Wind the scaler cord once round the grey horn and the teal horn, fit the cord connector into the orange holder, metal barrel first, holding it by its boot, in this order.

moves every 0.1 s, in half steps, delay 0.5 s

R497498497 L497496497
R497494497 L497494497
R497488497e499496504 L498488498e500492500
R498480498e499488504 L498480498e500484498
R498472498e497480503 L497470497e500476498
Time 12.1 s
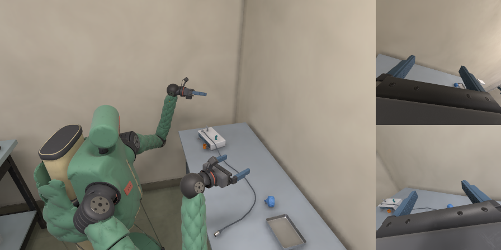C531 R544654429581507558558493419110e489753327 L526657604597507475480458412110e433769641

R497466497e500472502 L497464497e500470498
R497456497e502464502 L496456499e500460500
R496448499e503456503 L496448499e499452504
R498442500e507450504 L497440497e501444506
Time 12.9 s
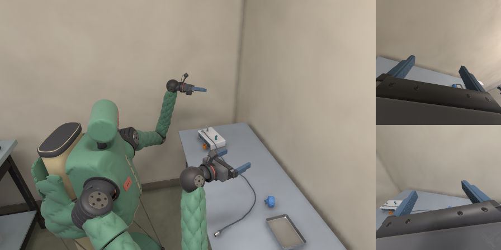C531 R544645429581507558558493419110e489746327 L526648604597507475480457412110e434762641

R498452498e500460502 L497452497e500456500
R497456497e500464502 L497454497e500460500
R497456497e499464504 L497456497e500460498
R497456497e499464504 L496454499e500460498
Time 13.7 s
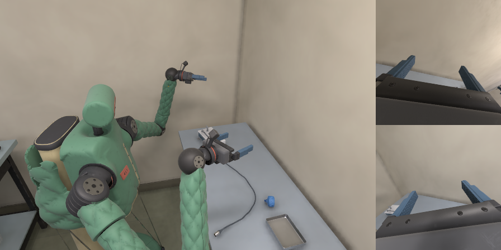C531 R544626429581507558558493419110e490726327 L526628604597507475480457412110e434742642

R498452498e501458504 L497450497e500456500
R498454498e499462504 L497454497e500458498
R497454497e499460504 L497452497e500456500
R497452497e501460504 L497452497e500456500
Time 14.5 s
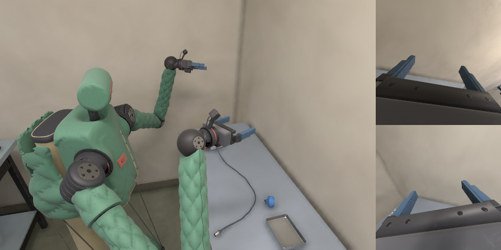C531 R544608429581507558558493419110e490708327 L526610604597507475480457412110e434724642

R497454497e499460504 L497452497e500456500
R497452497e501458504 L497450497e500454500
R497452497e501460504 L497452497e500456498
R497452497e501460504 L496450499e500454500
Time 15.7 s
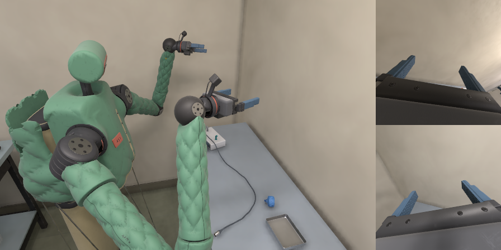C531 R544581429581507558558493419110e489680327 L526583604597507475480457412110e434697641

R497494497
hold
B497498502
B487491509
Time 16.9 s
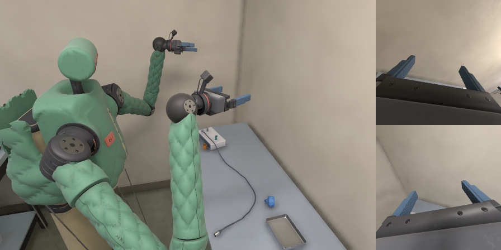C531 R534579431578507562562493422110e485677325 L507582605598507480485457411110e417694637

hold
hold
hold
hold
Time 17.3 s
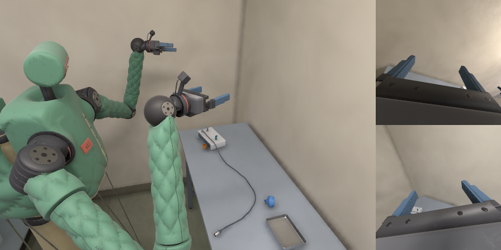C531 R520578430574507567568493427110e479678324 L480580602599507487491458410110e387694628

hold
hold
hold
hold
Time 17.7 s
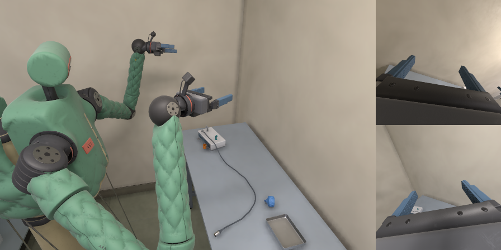C531 R521579432573508568568493427110e478678323 L481582604599507488492457410110e384694627

hold
hold
L494494494
L498496489500504500500
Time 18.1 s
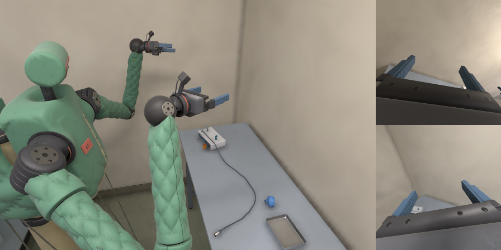C531 R520579431573507568568493427110e478678323 L480581602599507488492457410110e384694627

L504500482498508499500
L511502476498510499500
L515504469499514497500
L517504459497518497500e509508493
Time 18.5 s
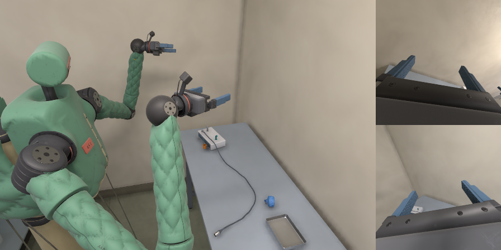C531 R520579431573507568568493427110e478678323 L480581603599507488492457410110e384694627

L519506452495522496500e509510493
L520504445493526495500e512510491
L520506437491530495500e517514487
L522504433489530494500e520514486
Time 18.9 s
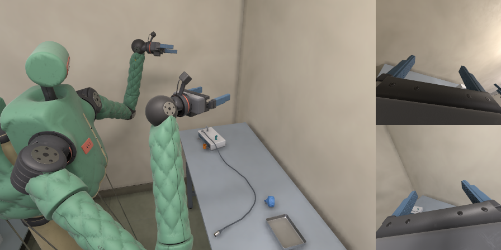C531 R520579431573507568568493427110e478678323 L482582598598506480485456411110e385695626

L522506427487534493500e522518485
L520504426486536493500e523518483
L517502423481538493500e526520480
L516498421477538492500e529520479
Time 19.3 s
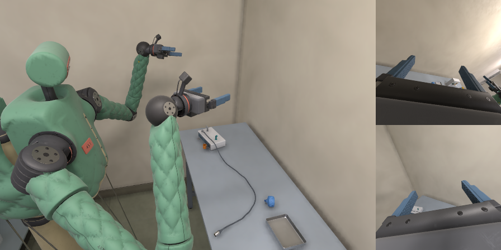C531 R520579431573507568568493427110e478678323 L487584588593502463469453417110e388697624

L516496421474538491500e530522477
L516492421469540491500e532522475
L514490424466540494500e535520472
R497498497 L517488430463538497500e539522469
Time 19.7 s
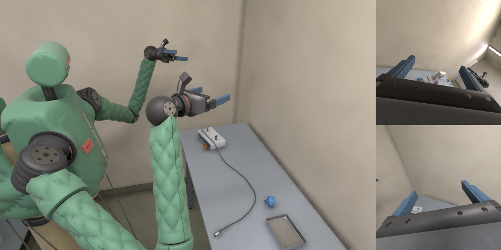C531 R520579431573507568568493427110e478677323 L492586573581493442447447434110e392700621

L519488435458536498500e539524467
L523488440455534501500e542524466
L532490446452534504500e545524463
L542494449450530510500e546522459
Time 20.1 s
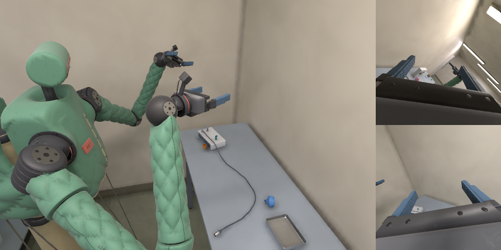C531 R520579431573507568568493427110e478677323 L496585557561475425430439463110e398704617

L551500452450528516500e545524457
L562508452450526520500e547522457
L571518449452524527500e548520456
L585532441452522534500e548520454
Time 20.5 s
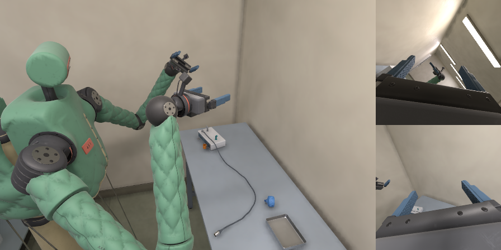C531 R520579431573507568568493427110e478677323 L502583545542451424426433502110e405709611

L592546433456518540500e547518453
L597562420462518548500e548516454
L600578406468520552500e547514453
L597594390473520556500e548512454
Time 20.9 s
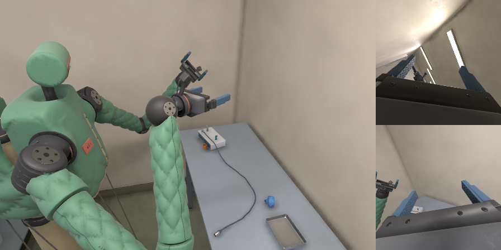C531 R520579431573507568568493427110e478677323 L513584537537433436437431536110e411712605

L588608374481520559500e546508455
L577624357488522564500e546506455
L569638331497524567500e553500453
L558642315509522565500e566490451
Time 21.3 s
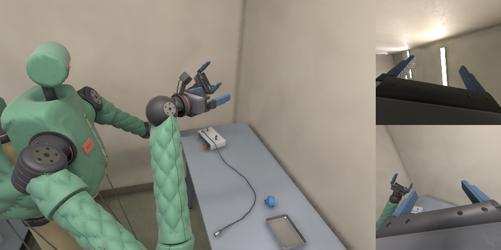C531 R520579431573507568568493427110e479677323 L533596523550428451465432564110e420716596

L549632316524520557500e581474452
L542622324536518549500e590460456
L530612339543518541500e593450459
L516608355547520536500e592444463
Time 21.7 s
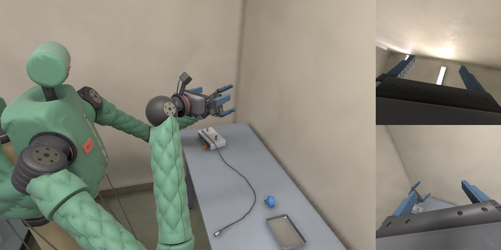C531 R520579431573507568568493427110e479677323 L552620495569448450505435576110e429718586

L500604368551522531500e585442465
L486602380552524527500e582440461
L475600393553526525500e577438462
L464600404553528523500e574438461
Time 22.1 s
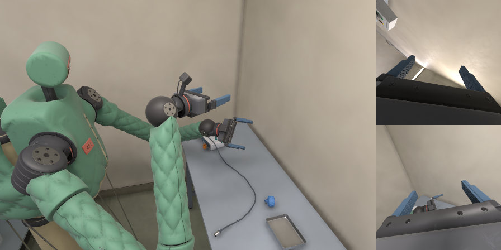C531 R521579430573507568568493427110e478677323 L563650454574491433543431558110e447714573

L458594421552530521500e570438459
L453590434553532519500e564438457
L450584450551532518500e560440458
L450576463547532517500e553442459
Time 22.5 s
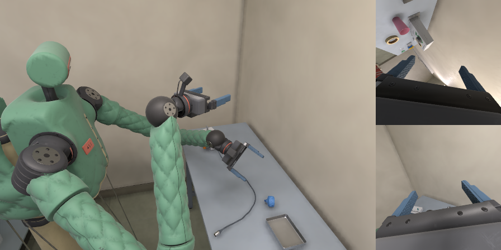C531 R520579430573507568568493427110e479677323 L562673428560530426565427523110e463704565

L449570475545532516500e548446460
L452562487543530516500e546444459
L455554496541528515500e541448462
L459546507540528514500e537450462
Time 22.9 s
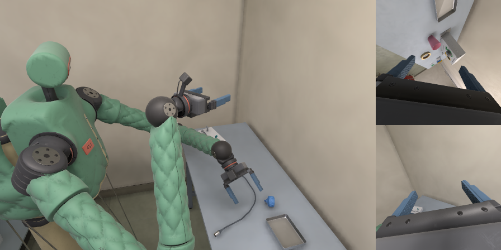C531 R520579430573507568568493427110e479677323 L553692413538563432575436482110e475692557

L462538512536526513500e532454463
L467532516532524511500e527458465
L472526518529522513500e525462466
L474520518528520512500e522464468
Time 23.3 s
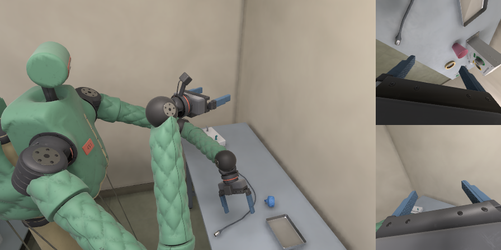C531 R520579430573507568568493427110e479677323 L545705409519583447574452453110e482684552

L478514520524518511500e521466471
L480510520521516507500e518470474
L484506520519514507500e513478477
L488504517514510507500e511484476
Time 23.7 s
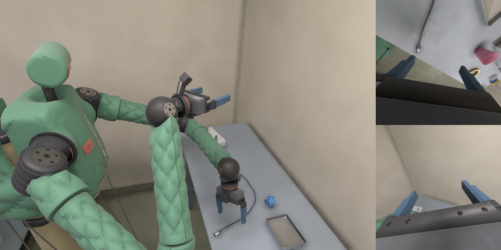C531 R520579430573507568568493427110e479677323 L537714412501595470565476428110e490672546

L489502513511508506500e509486480
L492500512509506505500
L495498509506504502500
L496498505504502501500
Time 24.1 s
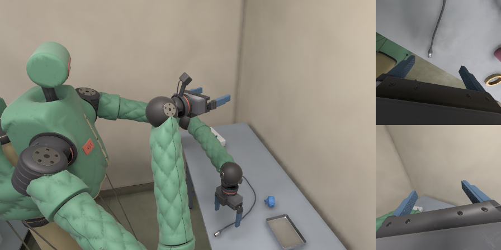C531 R520579430573507568568493427110e479677323 L534717416493599485557492418110e493665542

L497498503
hold
hold
hold
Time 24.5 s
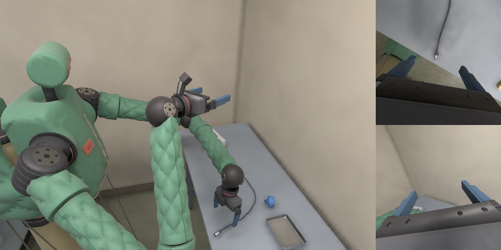C531 R520579430573507568568493427110e479677324 L532718418488599492554500416110e495662541

hold
hold
L495494502
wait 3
L497502503500500500460
L495508502500500500460
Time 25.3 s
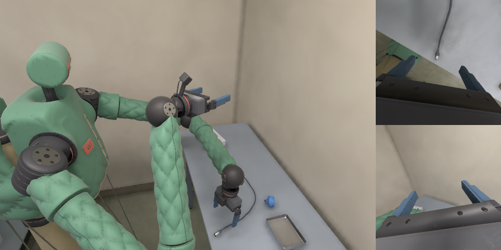C531 R520579430573507568568493427110e479677324 L532718418488599493553500415110e495662540

L493518502500498500460
L492528499498496499460
L492542499498494499462
L490552499500492500500
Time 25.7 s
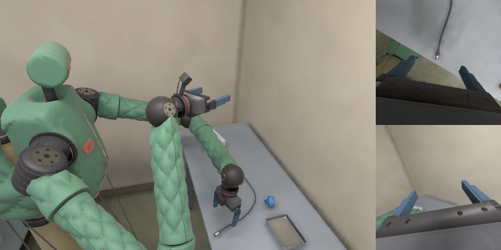C531 R520579430573507568568493427110e479677324 L532718418488599493553500415110e495662541

L490558499500492500500
L491558497499494497500
L491554497499496497500
L491544497e495520483
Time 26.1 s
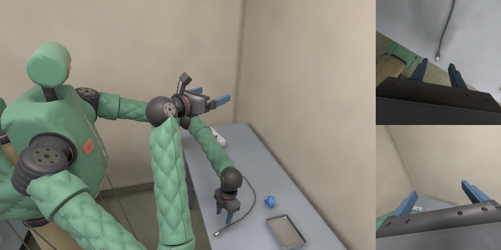C531 R520579430573507568568493427110e479677323 L531724418488599492555500417033e493666541

L492536497500500500500
L494526498
L496516501
L497508501
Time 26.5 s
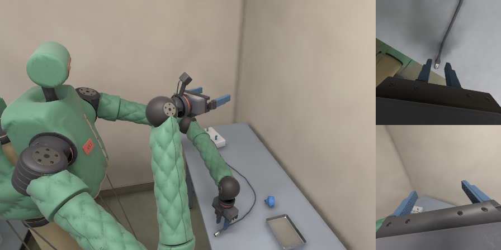C531 R520579430573507568568493427110e479677323 L529737417489599491559500419033e491673540

L497502501
hold
L497496501500500500467
hold
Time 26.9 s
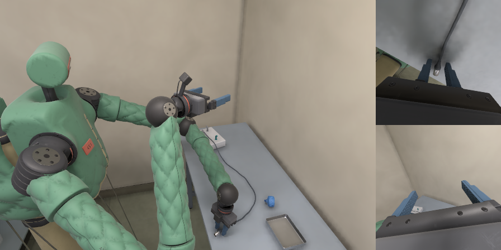C531 R520579430573507568568493427110e479677324 L528743416489599492559500419033e490674539

hold
hold
hold
hold
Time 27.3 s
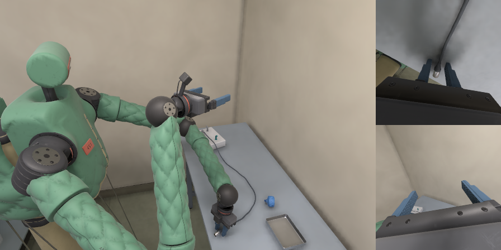C531 R520579430573507568568493427110e479677324 L528744416489599492559500419033e490675539

L501476504
L505450510499498497500
L513418517499498496500
L517402523500498494500
L525390526501496492500
L530392530501494490500e517440519
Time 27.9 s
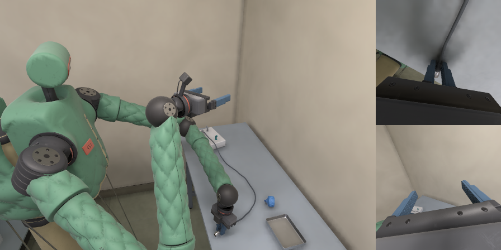C531 R520579430573507568568493427110e479677324 L528744416489599492559500419016e490675539

L535394532500494489500
L539394533500496489500
L541400534499496491500
L547400536500494489500
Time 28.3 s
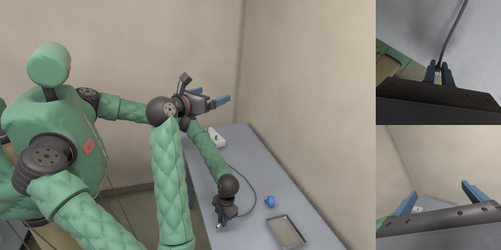C531 R520579430573507568568493427110e479677324 L532727420493599491560497420016e493666544

L549404541500494489500
L551402542501496490500
L552404544501496490500e505444515
L551406546500494489500e502448518
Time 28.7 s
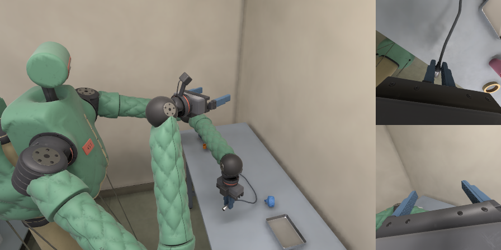C531 R520579430573507568568493427110e479677323 L539706426501600491563493422016e495653550

L553404549500494489500e500452517
L551408548500496489500e502452511
L552408551500494489500
L551408552500494489500
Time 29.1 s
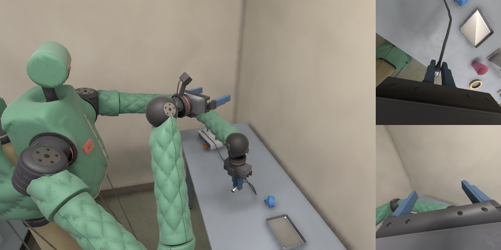C531 R520579430573507568568493427110e479677323 L549688433507599491565489425016e495645554

L549408554500494487500
L547408557500494487500
L547408559500494489500
L544410560500496489500
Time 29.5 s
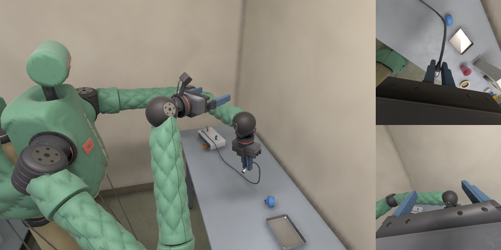C531 R520579430573507568568493427110e479677323 L560670442515599492566484427016e495634559

L544414562500496487500e493458514
L543412569500494487500
L541416570500494489500
L542416572500494489500
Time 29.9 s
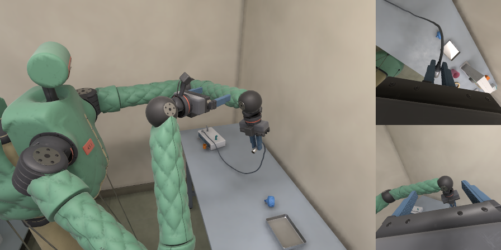C531 R520579430573507568568493427110e479677323 L571652453523597492568479430016e494624564

L543420577500496487500
L541424581500496487500
L541428583500494487500e489474517
L539432586500492489500e490474516
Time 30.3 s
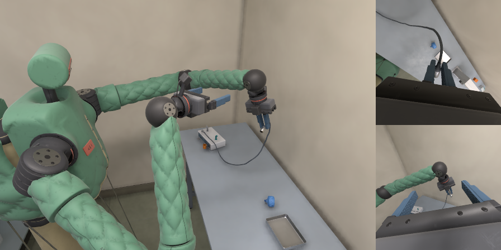C531 R520579430573507568568493427110e480677323 L581632467531595493569473433016e491613570

L540438591499488491500e492476512
L538444596498484495500e494480506
L537446598498482495500
L536450600498482495500
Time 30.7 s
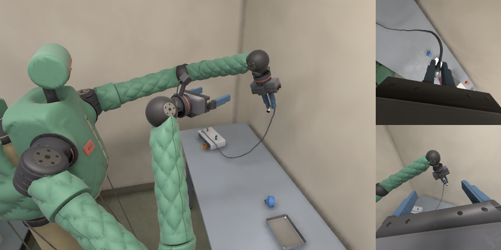C531 R520579430573507568568493427110e480677323 L589618481538592494569468435016e489608574

L533456599498482495500
L531458604498480495500
L526464605498480495500e494488506
L523466608498480495500e494486506
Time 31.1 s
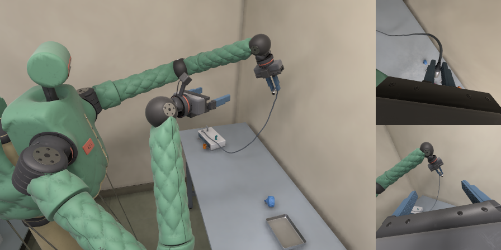C531 R520579430573507568568493427110e479677323 L598606499543590497572463441016e485602579

L516470610498482495500e492490510
L511474610498482495500
L504478612498480495500
L498480612495478496500
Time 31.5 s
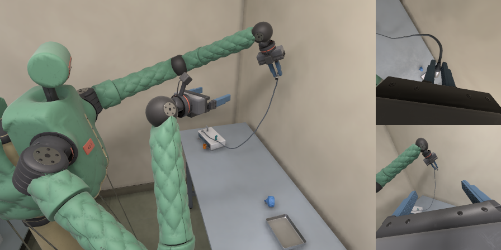C531 R520579431573507568568493427110e479677323 L606596523546589501578460453016e481598584

L491484609494474494500
L484486605490470492500e482504527
L478492596488468492500e478506531
L473492586490470492500
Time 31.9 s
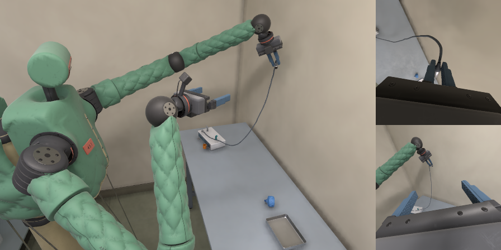C531 R520579431573507568568493427110e479677323 L610591545549587506583456465016e477596590

L477494564491476495500
L485494541495484496500
L492498516498492499500
hold
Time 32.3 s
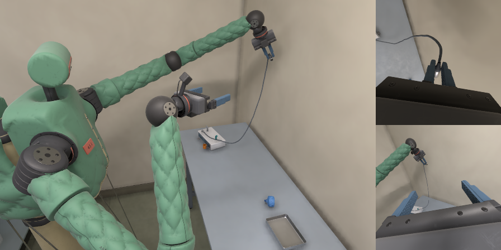C531 R520579431573507568568493427110e478677323 L608588568551585511586451484016e470596599

hold
L497494497
hold
hold
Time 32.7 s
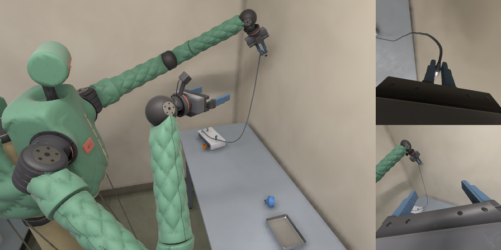C531 R520579431573507568568493427110e478677323 L605588581552584514585447500016e466598604

L489496517497492497500
L482496538496484494500
L469498568492476493500
L461498584488470492500
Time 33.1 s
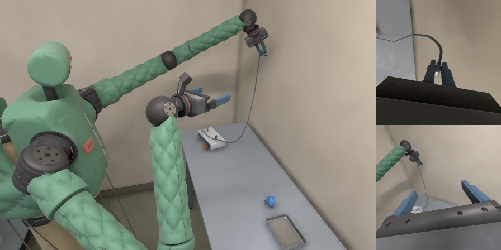C531 R520579431573507568568493427110e478677323 L605588581552584514585448500016e466598604

L456500593486466491500e471512532
L455504595486466491500
L458504589487466493500
L459506585486466493500
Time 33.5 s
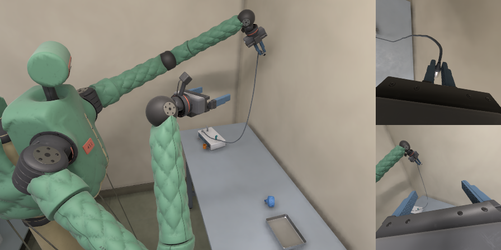C531 R520579431573507568568493427110e478677323 L603588586553583516584446508016e462599609

L460508581486464493500
L460508581486466493500
L459506579486466493500e474512518
L456508580486466493500e472508520
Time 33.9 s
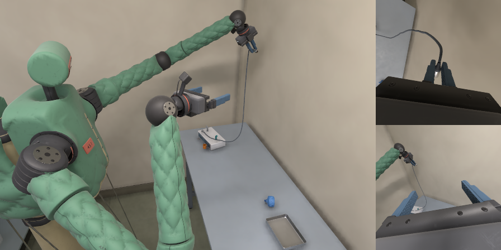C531 R520579431573507568568493427110e478677323 L594589606554582521575442532016e453602618

L455510579486464493500
L453508577486466493500
L450512575486466493500
L447512572486466493500
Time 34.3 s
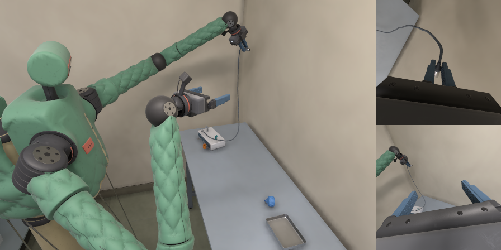C531 R520579431573507568568493427110e478677323 L586591623552582525561444555016e445606624

L436512577487466493500
L427510578489468496500
L419512577489468496500e451508525
L414512573489470496500e451508525
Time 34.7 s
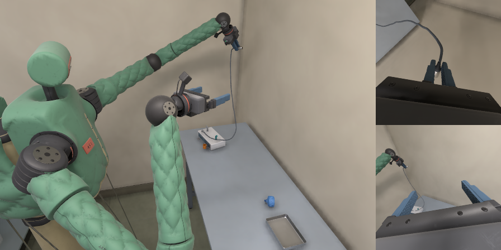C531 R520579431573507568568493427110e478677323 L578594638550582529544447572016e438607629

L409512569489470496500e444512525
L405514564488470498500
L403516557488470498500
L399516551489470496500
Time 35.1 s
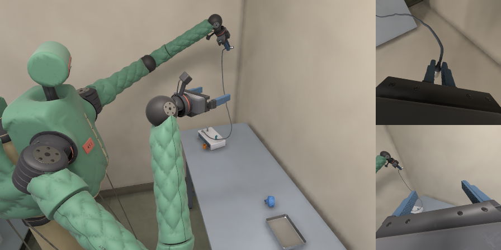C531 R520579431573507568568493427110e478677323 L564598656546582533521454586016e424611637

L395518545489470496500
L395518539489470496500
L391520531488470498500
L389520524490472499500
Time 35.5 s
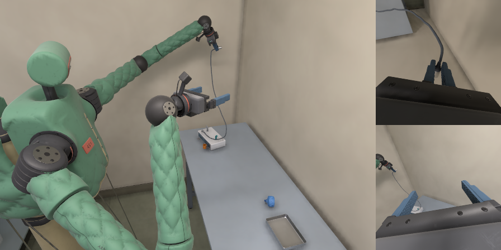C531 R520579431573507568568493427110e478678323 L546601671541584536500461592016e409614643

L388524515490474499500
L388526511492476497500
L390528503492478497500
L391530497492476499500
